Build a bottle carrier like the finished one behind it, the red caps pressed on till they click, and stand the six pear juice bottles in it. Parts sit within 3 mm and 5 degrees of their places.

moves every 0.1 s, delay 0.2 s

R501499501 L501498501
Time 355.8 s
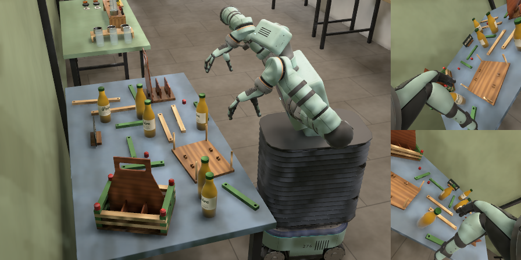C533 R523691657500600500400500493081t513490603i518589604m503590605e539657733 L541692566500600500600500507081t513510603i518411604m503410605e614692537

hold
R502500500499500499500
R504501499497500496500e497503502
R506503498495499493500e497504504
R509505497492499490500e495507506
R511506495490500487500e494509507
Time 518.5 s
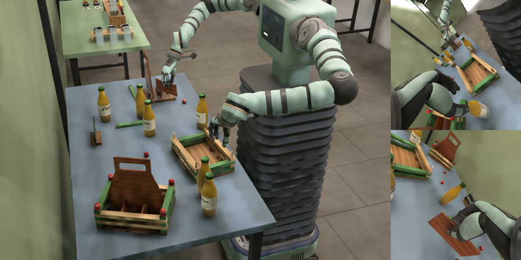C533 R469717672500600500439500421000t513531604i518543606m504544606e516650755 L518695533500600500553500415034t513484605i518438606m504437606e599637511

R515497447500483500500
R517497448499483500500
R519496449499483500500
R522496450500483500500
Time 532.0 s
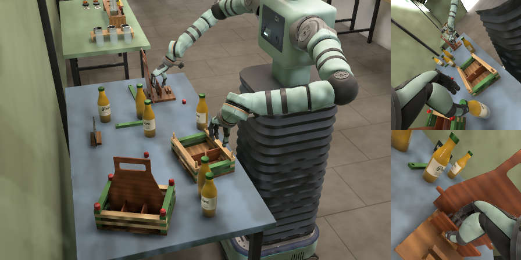C533 R454740717500600499405499469019t512524604i518555605m504555606e529660761 L518695533500600500553500415034t513484605i518438606m504437606e599637511

R501500501t500504500i500496500m499494499
R501500500
Rt500504500i500496500m500495500
Rt500504500i500496500m500496500
Ri500496500m500496500
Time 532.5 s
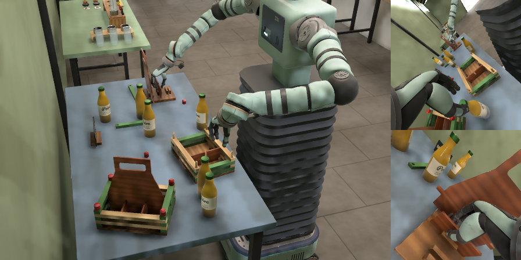C533 R454741717500600499405499469011t512527604i518551605m503550605e529660761 L518695533500600500553500415034t513484605i518438606m504437606e599637511

Rt500504500i500496500m500495500
Rt500504500i500496500m500495500
Rt500499500i500495500m501500500
Ri500495500
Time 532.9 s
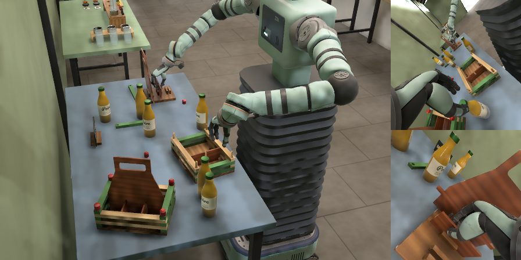C533 R454741717500600499405499469004t513530604i518547605m503545605e529660761 L518695533500600500553500415034t513484605i518438606m504437606e599637511

Rt501507498i499497499m501497499
Rt501515495i499495497m500495498
Rt503517494i499493496m500494498
Rm500494497
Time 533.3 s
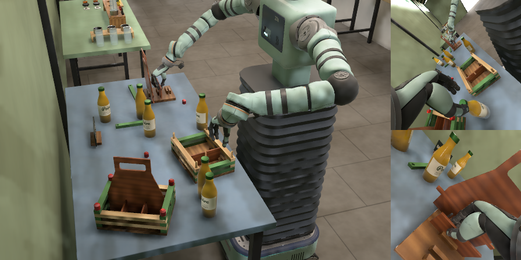C533 R454741717500600499405499469002t513530604i518544606m504544605e529660761 L518695533500600500553500415034t513484605i518438606m504437606e599637511

Rt502514495
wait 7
R501489500
R501480499
R505478492500497500500
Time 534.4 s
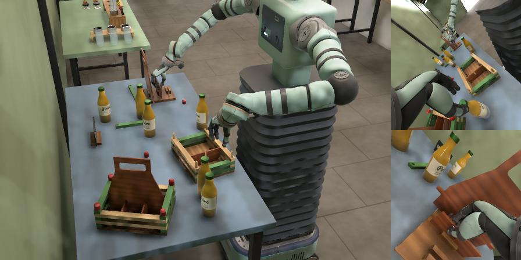C533 R454740717500600499405499469000t513532604i518545605m503544605e529660761 L518695533500600500553500415034t513484605i518438606m504437606e599637511

R509480483500493500500
R513482471500488500500
R516483463500485500500
R519482458500483499500
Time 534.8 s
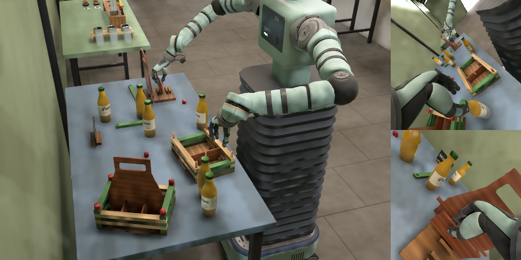C533 R456732712499600500407499462000t513532604i518545605m503544605e529655763 L518695533500600500553500415034t513484605i518438606m504437606e599637511

R520481455500482499500
R520481454500481500500
R521480454500481500500
R521480454499481500500
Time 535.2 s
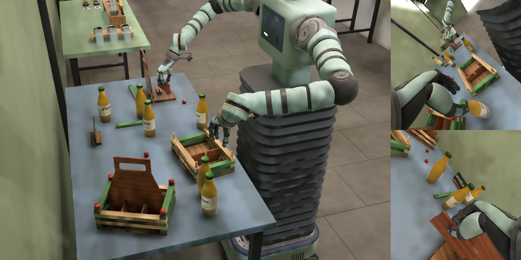C533 R464724693500600500420500440000t513532604i518545605m503544605e526653761 L518695533500600500553500415034t513484605i518438606m504437606e599637511

R520481454499481499500
R520481454500482499500
R520480454500482500500
R521481454499481500500
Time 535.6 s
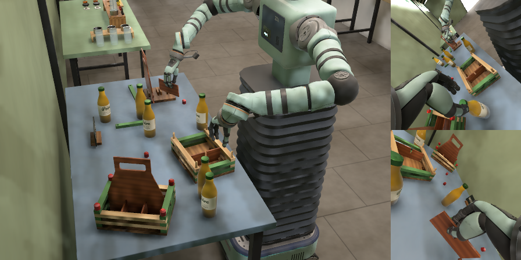C533 R473717673500600500440500420000t513532604i518545605m503544605e519653756 L518695533500600500553500415034t513484605i518438606m504437606e599637511

R521481455499481499500
R520481455500482500500
R520480455500482500500
R521480455500481500500
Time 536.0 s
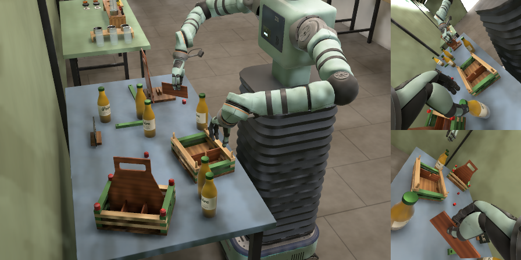C533 R482708650499600500469500405000t513532604i518545605m503544605e507655743 L518695533500600500553500415034t513484605i518438606m504437606e599637511

R520481455500481500500
R520481455499482499500
R520481455499482499500
R520480455499482500500
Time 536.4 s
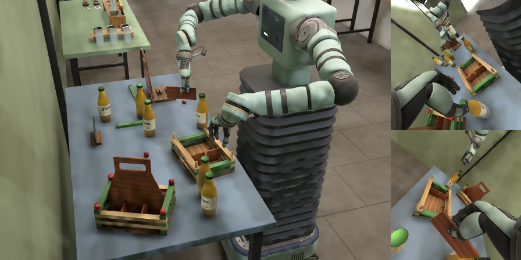C533 R490701632500600501493501400000t513532604i518545605m503544605e499654730 L518695533500600500553500415034t513484605i518438606m504437606e599637511

R521480456500482500500
R521481456500482500500
R519485457499482500500
R516500466499483500500
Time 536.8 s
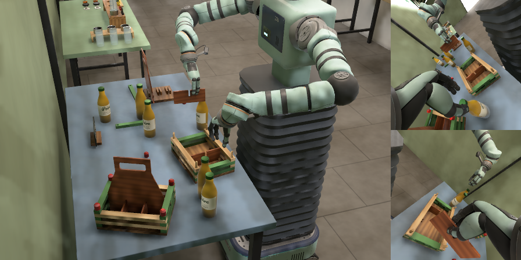C533 R499693612500600501521501402000t513532604i518545605m503544605e492651709 L518695533500600500553500415034t513484605i518438606m504437606e599637511

R512517476499486500500
R507530486499491500500
R504536493499495500500
R503539497
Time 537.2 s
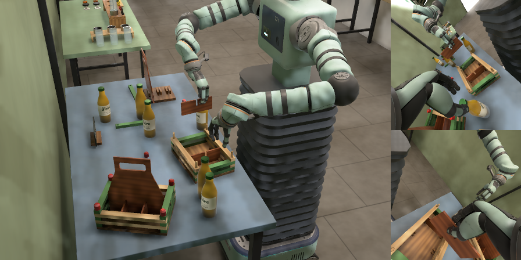C533 R505696597500600501543500410000t513532604i518545605m503544605e492652691 L518696532500600500553500415034t513484605i518438606m504437606e599637511

R502539498
R502535499
R501530500
R501525501500500501500
